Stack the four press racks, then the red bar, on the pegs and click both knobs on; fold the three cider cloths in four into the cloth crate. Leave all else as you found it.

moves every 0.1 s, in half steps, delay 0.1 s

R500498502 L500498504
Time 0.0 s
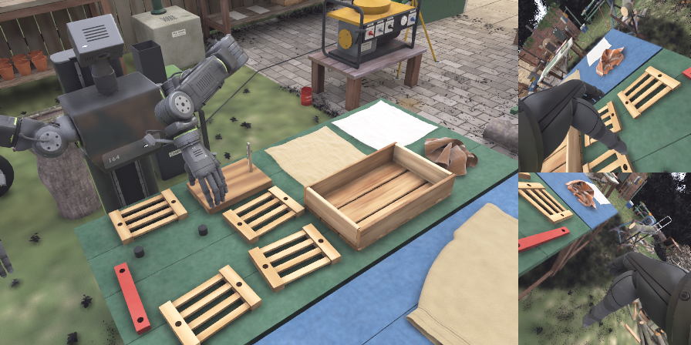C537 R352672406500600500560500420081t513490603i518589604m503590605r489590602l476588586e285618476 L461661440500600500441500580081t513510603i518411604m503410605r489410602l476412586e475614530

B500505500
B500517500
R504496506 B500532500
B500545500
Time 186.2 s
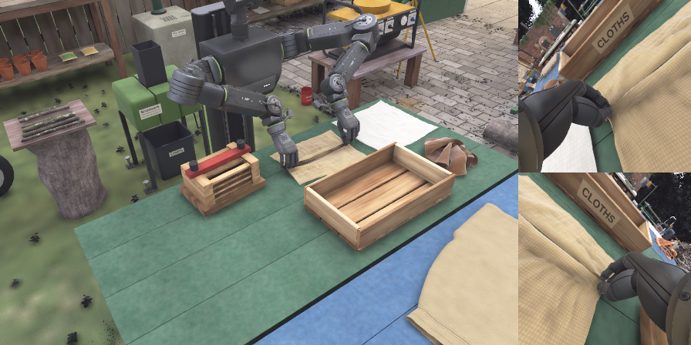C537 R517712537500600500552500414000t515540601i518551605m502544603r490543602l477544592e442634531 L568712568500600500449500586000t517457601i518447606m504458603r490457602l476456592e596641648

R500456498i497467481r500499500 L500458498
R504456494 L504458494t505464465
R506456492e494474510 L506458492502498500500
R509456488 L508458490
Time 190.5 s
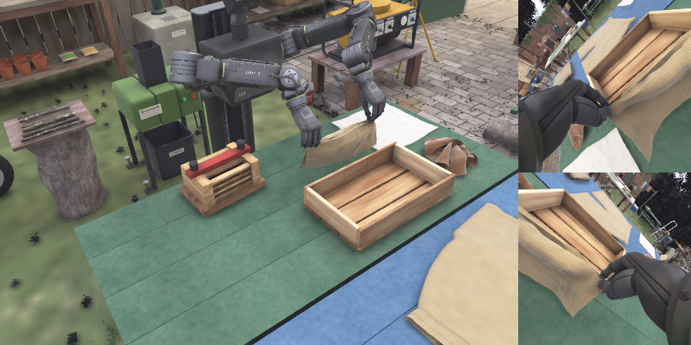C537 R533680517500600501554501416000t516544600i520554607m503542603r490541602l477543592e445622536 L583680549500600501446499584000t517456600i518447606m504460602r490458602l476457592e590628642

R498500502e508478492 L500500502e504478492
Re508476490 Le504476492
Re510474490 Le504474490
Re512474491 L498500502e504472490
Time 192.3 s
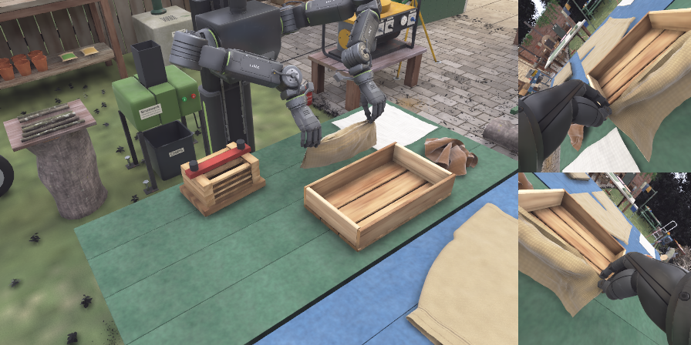C537 R533680517500600501554501416000t516544600i520554607m503542603r490541602l477543592e449609532 L583680549500600501446499584000t517456600i518447606m504460602r490458602l476457592e592614638

R513498479 L517498483
R520498469 L523498471
R524500465498500500500 L528498467
R522500467 L526498469498498498500
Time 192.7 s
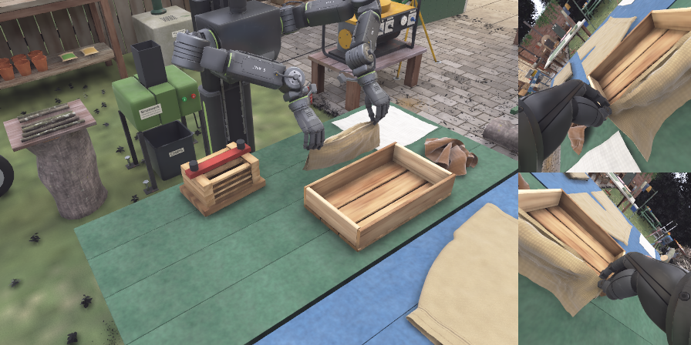C537 R536680512500600501554501416000t516544600i520554607m503542603r490541602l477543592e451610532 L586680544500600501446499584000t517456600i518447606m504460602r490458602l476457592e591616636

R515500475 L519500477
R509502484498500498500 L511502486496500498500
R502506496496498498500 L504506496496502498500
R494518508494496496500 L496516508494504498500
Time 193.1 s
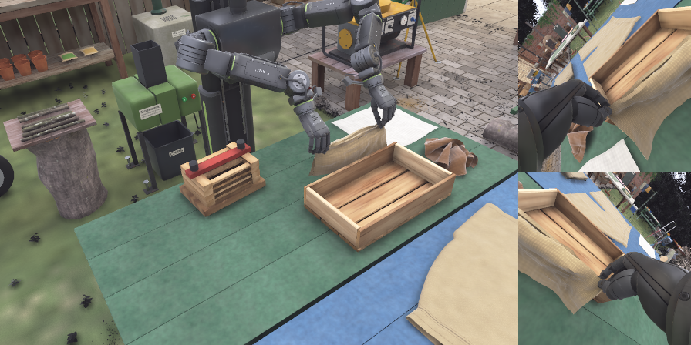C537 R538681508500600500554500416000t516544600i520554607m503542603r490541602l477543592e453612532 L589681541501600500446501584000t517456600i518447606m504460602r490458602l476457592e591617633

R489526516492496496500e494508496 L489526516494504496500
R485530519492496496500e492508496 L485530521492504496500
R483528523494496496500e490508496 L483530523492504496500
R481526525494496496500 L483526525492504496500
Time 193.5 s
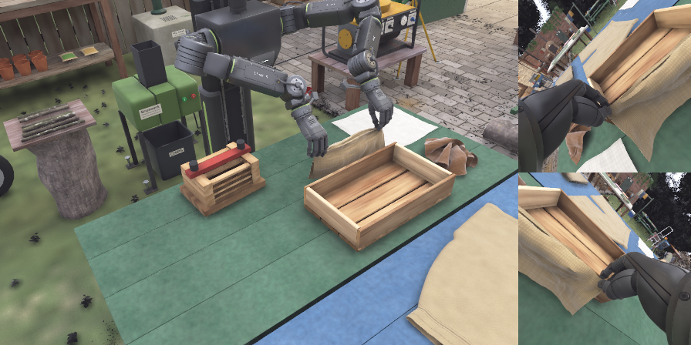C537 R536686511503600495556495417000t516544600i520554607m503542603r490541602l477543592e451613531 L587686543503600495448505586000t517456600i518447606m504460602r490458602l476457592e592619636

R479522527494496496500 L481522527494504496500
R479518529494496496500 L479518529494504496500
R479516529496496496500 L479516529496504498500e507504516
R479512529496496496500 L479512529496504498500
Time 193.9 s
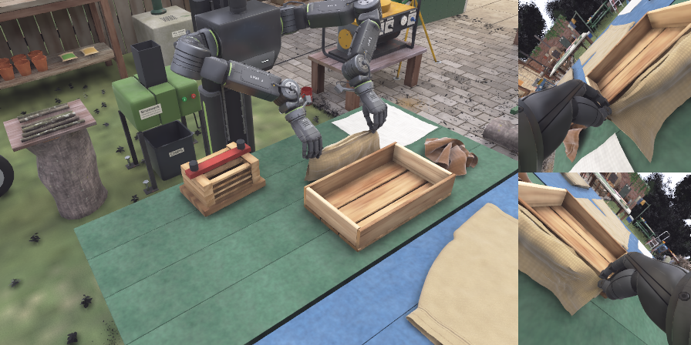C537 R533689515506600492558490419000t516544600i520554607m503542603r490541602l477543592e448615530 L584689548505600492451510586000t517456600i518447606m504460602r490458602l476457592e594621639

R481508525 L481508525496502498500
R483506521496498498500 L483504521496502498500
R487504517 L485504517i498536480
L491502512
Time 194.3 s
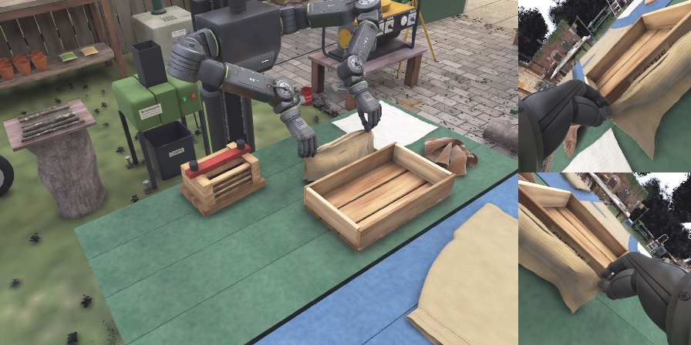C537 R530691519507599490559488420000t516544600i520554607m503542603r490541602l477543592e446616529 L581691552506599490452512587000t517456600i518447606m504460602r490458602l476457592e595622642

hold
Lm500509494
hold
hold
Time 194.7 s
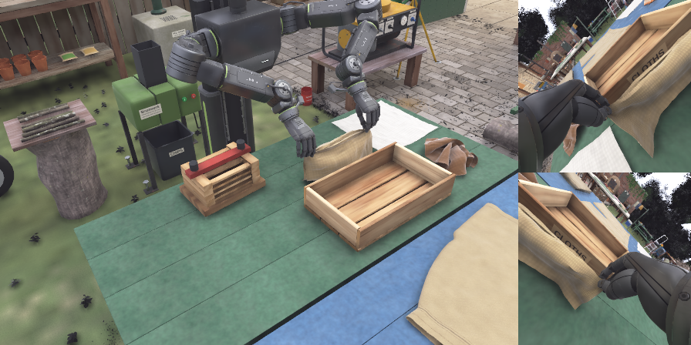C537 R530691520507599490559488420000t516544600i520554607m503542603r490541602l477543592e446616529 L581691552506599490452512587000t517455600i518446606m504462601r490458602l476457592e595622642

Lm500507496r500501500
hold
hold
R498498502
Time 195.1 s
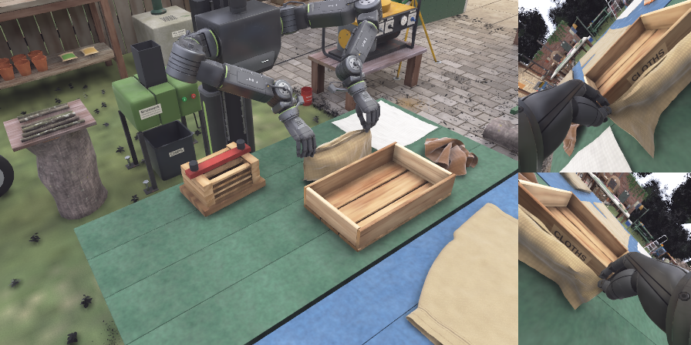C537 R530691520507599490559488420000t516544600i520554607m503542603r490541602l477543592e446616529 L581691552506599490452512587000t517455600i518446606m504463600r490459602l476457592e595622642

hold
hold
hold
hold
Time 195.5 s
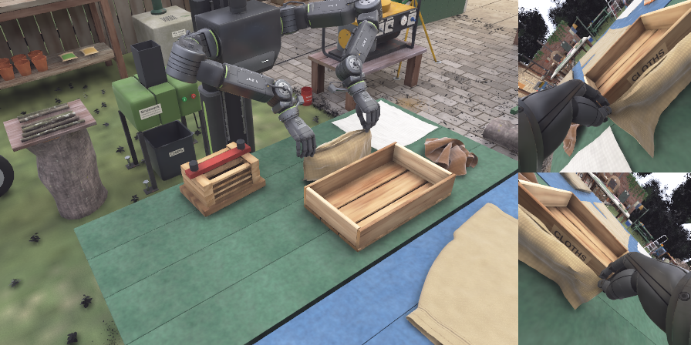C537 R530691520507599490559488420000t516544600i520554607m503542603r490541602l477543592e446616529 L581691552506599490452512587000t517455600i518446606m504463600r490459602l476457592e595622642

hold
hold
hold
hold
B497500500
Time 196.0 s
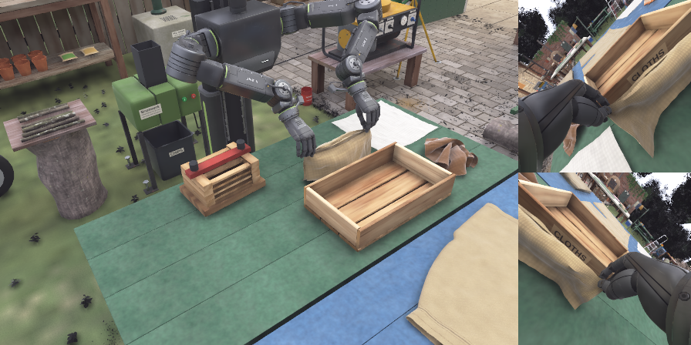C537 R530691520507599490559488420000t516544600i520554607m503542603r490541602l477543592e446616529 L581691552506599490452512587000t517455600i518446606m504463600r490459602l476457592e595622642

B486500500
B472500500
B464500500
B466500500
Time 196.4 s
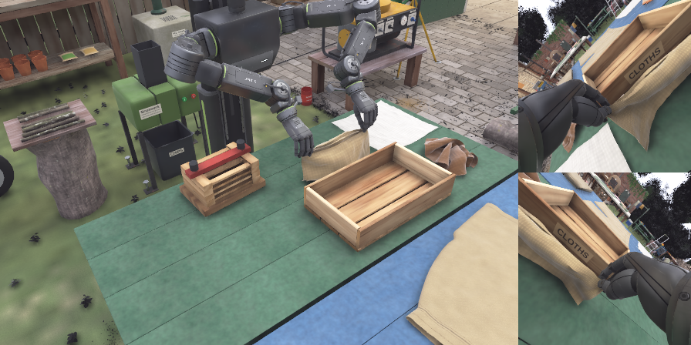C537 R526691525507599490559488420000t516544600i520554607m503542603r490541602l477543592e439616537 L577691558506599490452512587000t517455600i518446606m504463600r490459602l476457592e589622651

B479500501
hold
hold
hold
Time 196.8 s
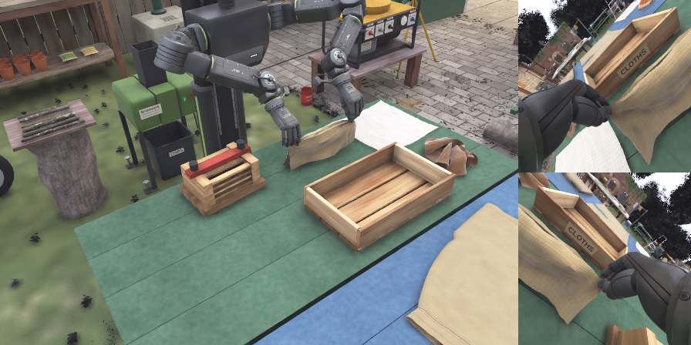C537 R520690533507599490559487420000t516544600i520554607m503542603r490541602l477543592e437616542 L571690565506599489452512587000t517455600i518446606m504463600r490459602l476457592e586622654

hold
hold
hold
hold
